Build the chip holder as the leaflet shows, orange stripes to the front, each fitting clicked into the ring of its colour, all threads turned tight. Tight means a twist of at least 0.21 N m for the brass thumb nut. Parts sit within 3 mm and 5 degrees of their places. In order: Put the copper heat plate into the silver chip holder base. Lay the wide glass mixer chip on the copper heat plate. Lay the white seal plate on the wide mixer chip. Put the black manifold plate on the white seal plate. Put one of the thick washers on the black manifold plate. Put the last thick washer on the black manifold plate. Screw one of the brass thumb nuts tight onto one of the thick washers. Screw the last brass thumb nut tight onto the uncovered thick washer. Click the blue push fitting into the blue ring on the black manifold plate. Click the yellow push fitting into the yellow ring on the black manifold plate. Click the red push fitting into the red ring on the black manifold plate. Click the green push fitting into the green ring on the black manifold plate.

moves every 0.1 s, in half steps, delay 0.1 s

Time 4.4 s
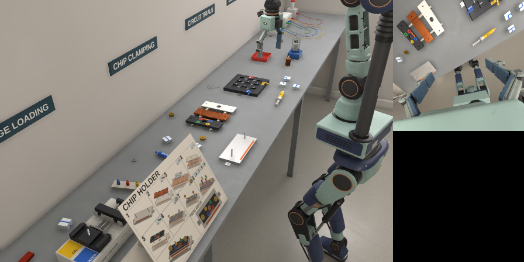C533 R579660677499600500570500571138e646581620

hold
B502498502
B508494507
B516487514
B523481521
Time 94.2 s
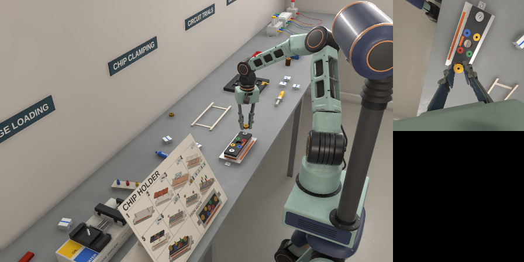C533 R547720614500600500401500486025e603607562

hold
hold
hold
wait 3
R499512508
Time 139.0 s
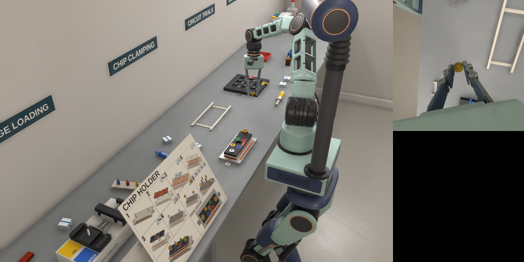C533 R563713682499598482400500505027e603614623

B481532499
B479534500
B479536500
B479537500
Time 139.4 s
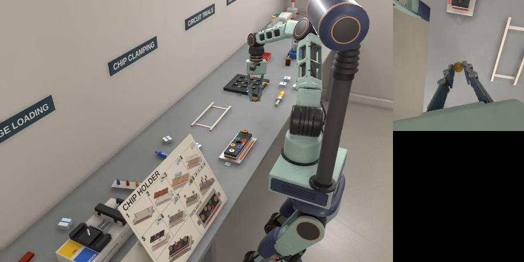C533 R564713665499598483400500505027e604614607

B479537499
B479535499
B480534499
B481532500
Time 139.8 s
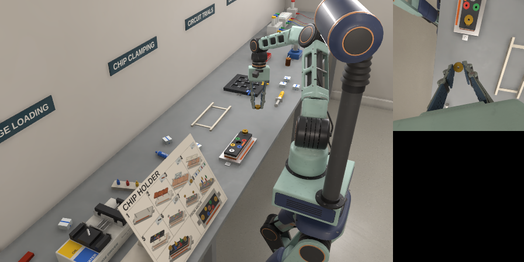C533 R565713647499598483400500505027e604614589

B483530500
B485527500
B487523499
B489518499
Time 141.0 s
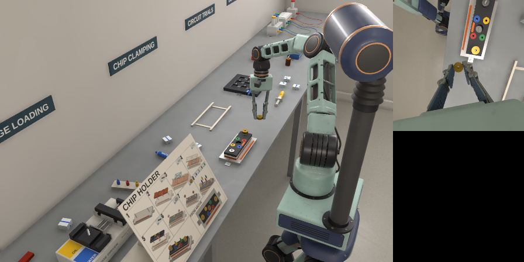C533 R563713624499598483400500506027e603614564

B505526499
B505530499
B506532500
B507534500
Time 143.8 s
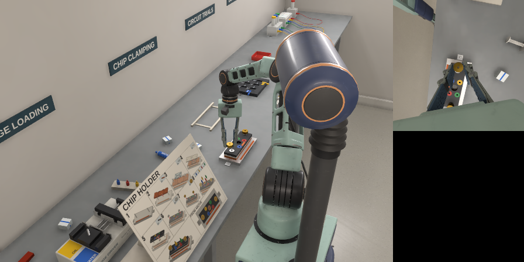C533 R526719581499598482400500505027e567616523

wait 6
R507512513
R514522525
R514522523500498500500
R509512513
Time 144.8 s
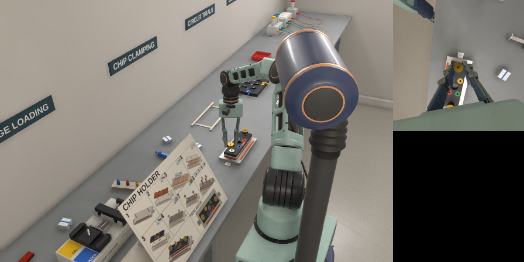C533 R528722583499598482400500505027e567618525

R503508506502500500500
R500510504
R500512500
R502510500
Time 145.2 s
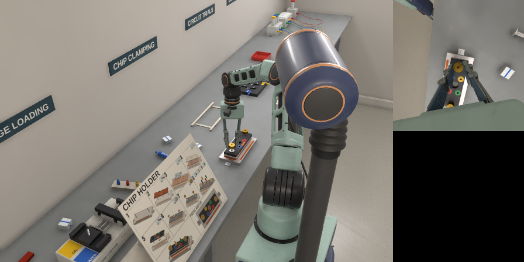C533 R529724585499599483400500504027e567620526

R502510500
R500510500
R500508500
R500502500
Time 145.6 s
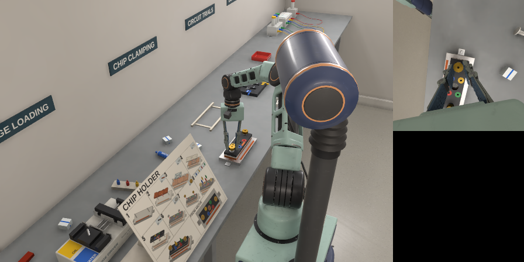C533 R529726585499599483400500504027e567621527

hold
hold
R500502500500500500514
hold
hold
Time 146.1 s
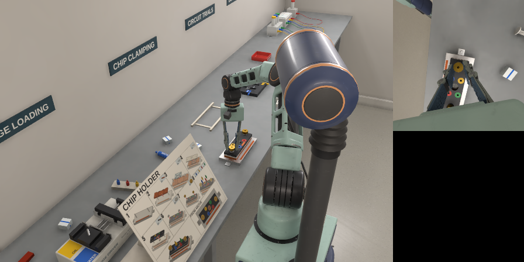C533 R529727585499599483400500504027e567621527

hold
hold
hold
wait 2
R500500500504500500500
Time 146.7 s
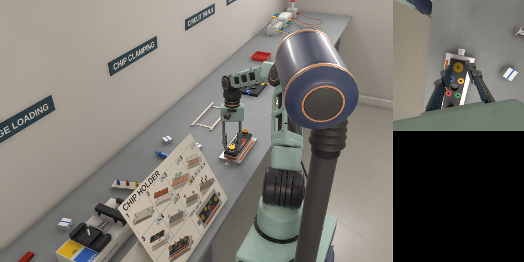C533 R529727585499599483400500504041e567621527

R500500498508500499500
R500498496508500499500
R500498498510500499500
R500500500510500499500
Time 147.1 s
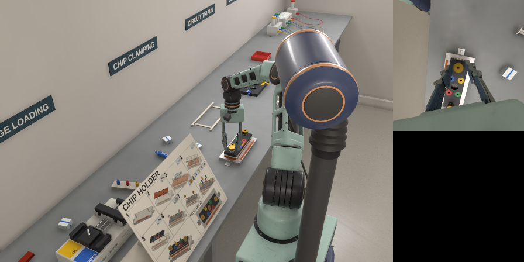C533 R529727585500599488400500504041e567619525

R500500498510500499500
R500500498508500499500
R500500498508500499500
R500500498510500499500
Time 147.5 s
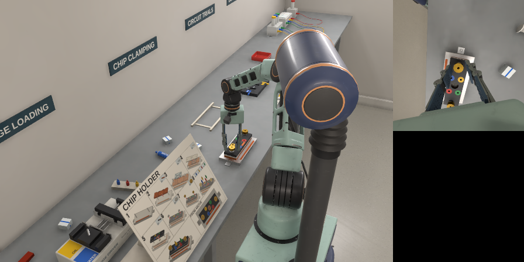C533 R529727585500600494400501504041e568615522

R498500498508500499500
R498498498504500500500
R500500500502500500500
hold
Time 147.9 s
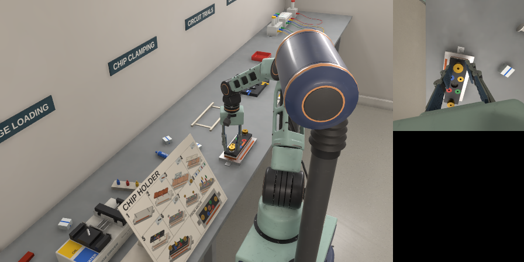C533 R529727584501600500400501504041e567612520

R500500500500500500479
hold
hold
hold
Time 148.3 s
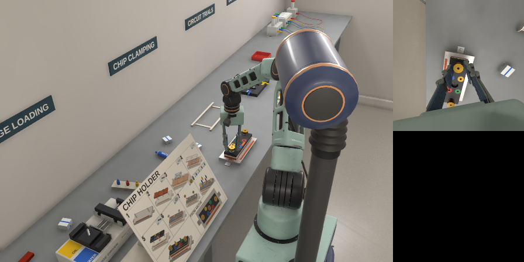C533 R529727584501600500400501504033e567612520

hold
hold
hold
hold
R500500500500546500500
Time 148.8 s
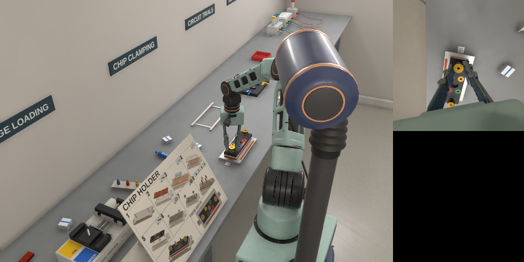C533 R529727584501600500400501504026e567612520

R500500500500592500500
R500500500502610500500
R500500500502612500500
R500500500502612500500
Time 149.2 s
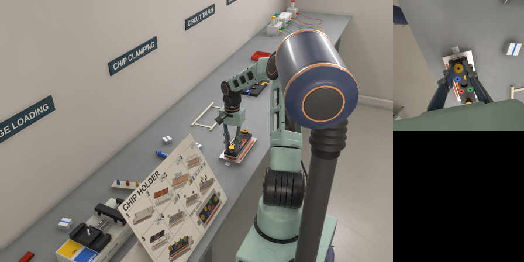C533 R529727584501600500417500555026e562610519

R500500500502610500500
R500500500502610500500
R500500500502610498500e471494494
R500500498500610498500
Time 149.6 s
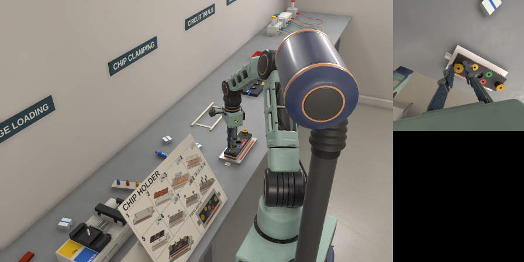C533 R529727584500600500485500599026e555607517

R500500498500612500500
R500500498502610500500
R500500498502610498500
R500500498500610498500
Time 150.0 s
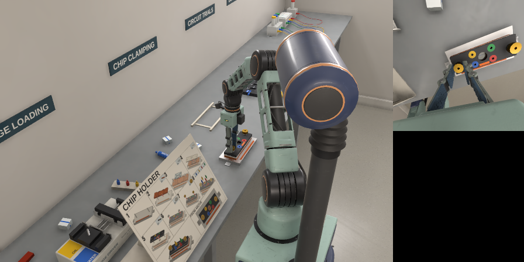C533 R529727585500600500564500577026e549606515

R500500498500610498500
R500500498500612498500
R500500498500612498500
R500500498500610498500
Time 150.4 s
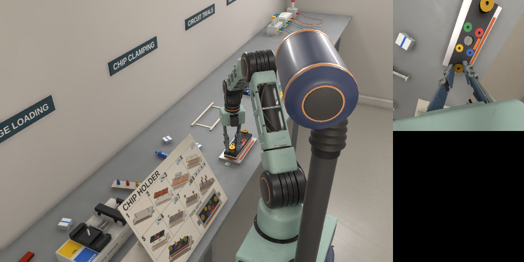C533 R529727585500600500600500505026e541606514

R500500498500612498500
R500500496500612498500
R500500496502612498500
R498500498500610498500
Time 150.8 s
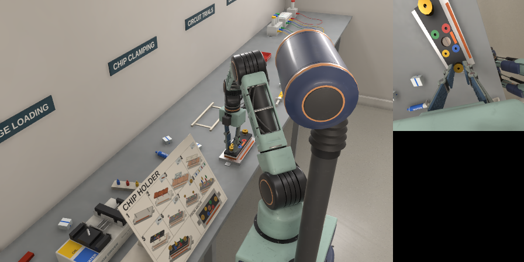C533 R529727585500600500578500437026e534607513

R498500498500612498500
R498500498500610500500e471506494
R500500498500610500500
R500500498500612498500
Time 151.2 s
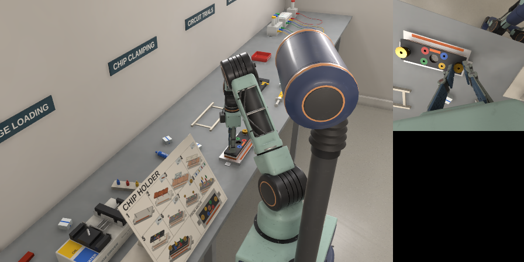C533 R529727585500600500496500400026e526608512

R498500498502608498500
R498500498502604498500
R498500498500592498500
R500498498500556498500
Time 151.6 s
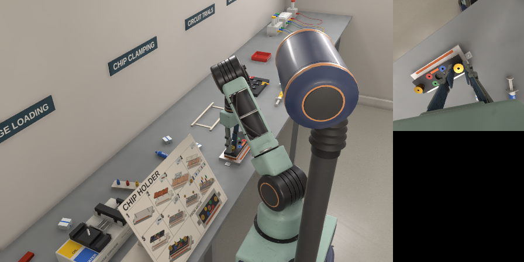C533 R529727585500600500424500435026e519611510

R500498498500518500515
R500498498500502500500
hold
R500500500
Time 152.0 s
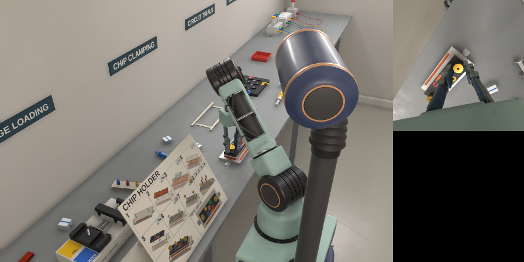C533 R529727584500600500410500456036e517612510

R500502502500492500500
R500502500500454500500
R500500500500412500500
R502498500500392500500
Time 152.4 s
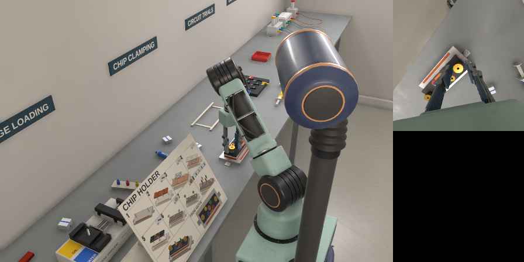C533 R529727584500600500417500444041e518611510

R502500500498390500500
R500500500498388500500
R498500500500388502500
R500500500500390502500
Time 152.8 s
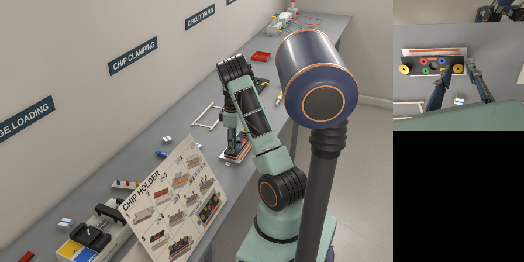C533 R529727584501600500486500401041e525609511

R500500500498388500500e541492508
R500498502498388500500
R500500500498390502500
R500500500500390502500
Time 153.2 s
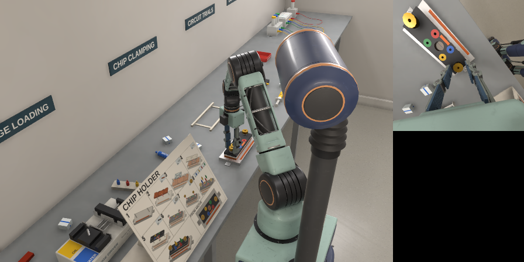C533 R529727584501600500555500417041e533607513

R500500500500388500500
R500500500498390500500
R500500500498390500500
R502500500498390500500
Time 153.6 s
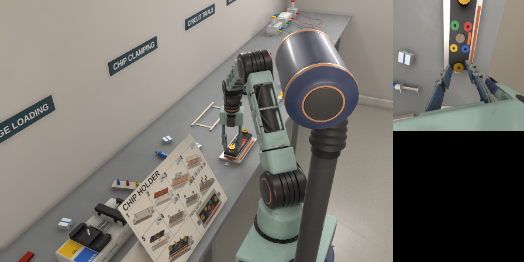C533 R529727584501600500600499495041e540606514

R500500500500390502500
R500500500500388502500
R500500500498390500500
R500500500498390500500
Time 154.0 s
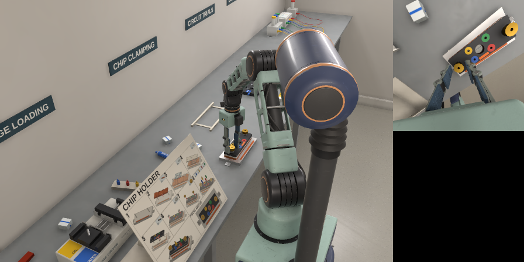C533 R529727584500600501571499571041e547606515

R500500500500388500500
R500500500500388500500e539506507
R498500500498396500500
R500500502498422500500
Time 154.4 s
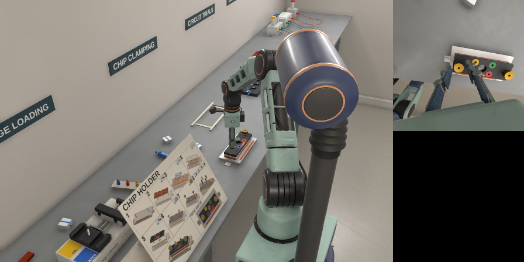C533 R529727584501600501495499600041e554607517

R500500500500452500500
R500500500500480500500
R500500498500494502500
hold
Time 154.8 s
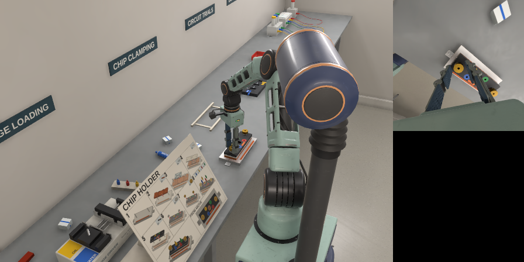C533 R529727584501600500456500590041e558608518

hold
hold
R500500502500502500478
hold
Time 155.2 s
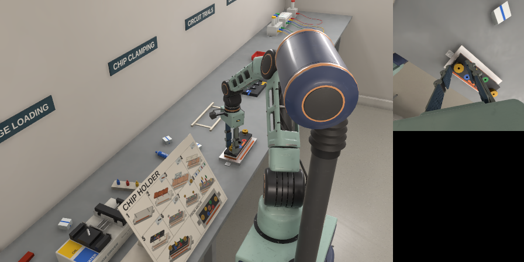C533 R529727584500600500455500589041e558608517

hold
hold
hold
hold
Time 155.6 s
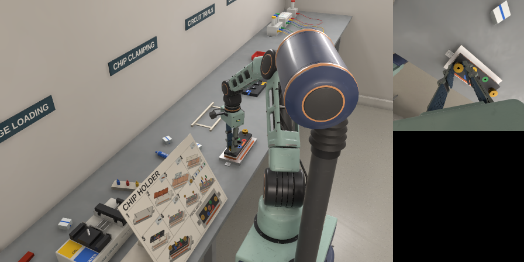C533 R529727584500600500456500590027e558608518

hold
R500500500500500500504
hold
hold
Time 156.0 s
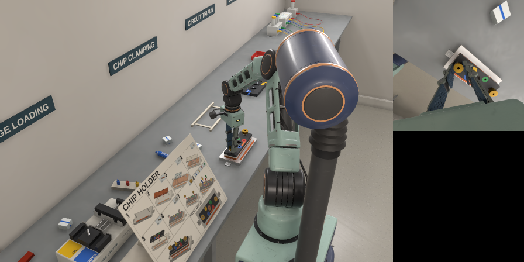C533 R529727584500600500456500590027e558608518

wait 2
R500500500500546500500
R500500500500592500500
R500500498500610498500
R500500498500610498500
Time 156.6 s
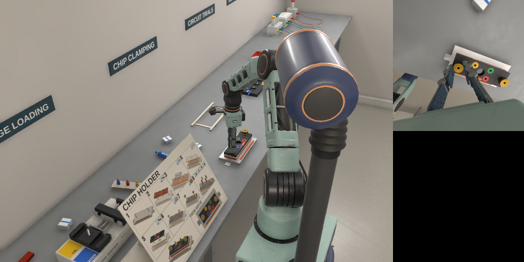C533 R529727584500600500498500600027e555607517

R500500498500612498500
R500500498500610498500
R500500498500610498500
R500500498502610498500
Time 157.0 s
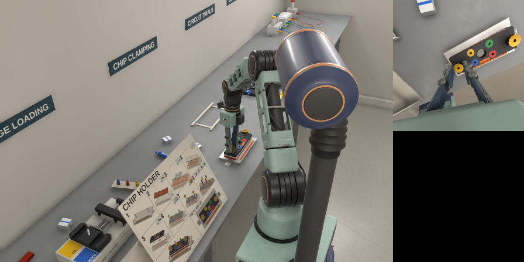C533 R529727585500600500573500569027e548606515

R500500498502612498500
R500500498500610498500
R500500498500610498500e471502494
R500500498500610498500
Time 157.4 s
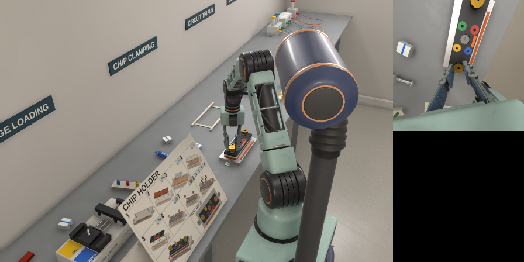C533 R529727585500600500600500492027e540606514

R500500498500610498500
R500500498500612498500
R500500498500610498500
R500500498500610498500
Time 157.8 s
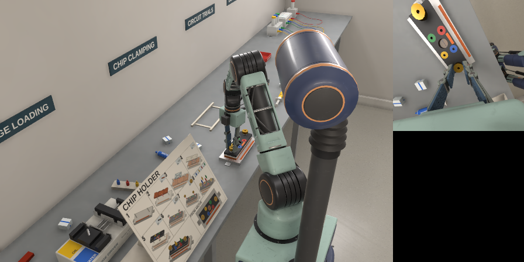C533 R529727585500600500561500421026e534607513

R500500498500612498500
R500500498500612498500
R500500498500610498500
R500500498500610498500
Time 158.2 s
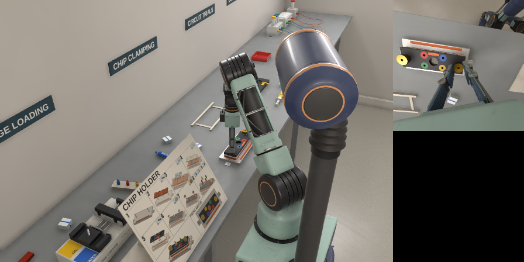C533 R529727585500600500483500401026e526608511

R500500498502612498500
R500500498502606498500
R500500498500580498500
R500500498500548498500
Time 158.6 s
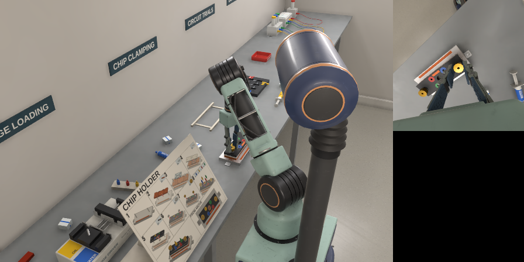C533 R529727585500600500418500443026e519611510

R500500498500522498500
R500500498500506500514
hold
hold
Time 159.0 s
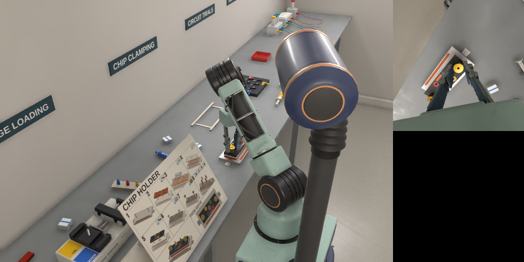C533 R529727584500600500410500456032e517612510

R500500500500498498500
R500500500500490498500
R500500500500454500500
R500500502500412502500e535484505
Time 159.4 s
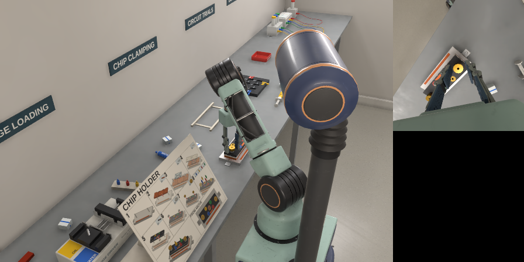C533 R529727584501600500414501449041e516612510

R502500500500392500500
R500500500500388500500
R498500500498390500500
R500498502498388500500
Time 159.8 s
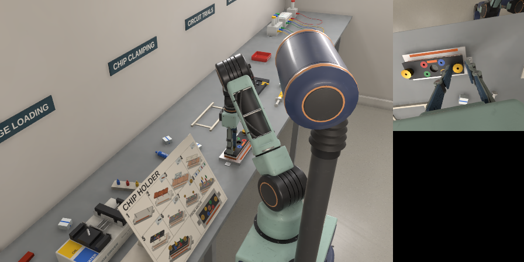C533 R529727584501600501465501406041e523609511

R500500500498390502500
R500500500498392502500
R500500500500390500500
R500500500500390500500
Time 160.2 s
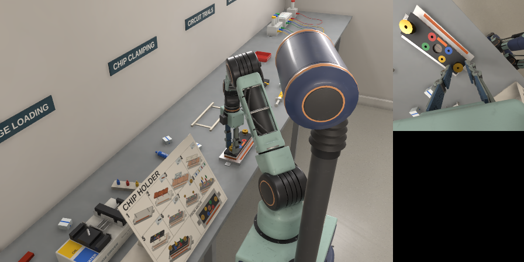C533 R529727584501600500555500416041e531607512

R500500500498388502500
R500500500498388502500
R500500500498388500500e541496506
R500500500500390500500
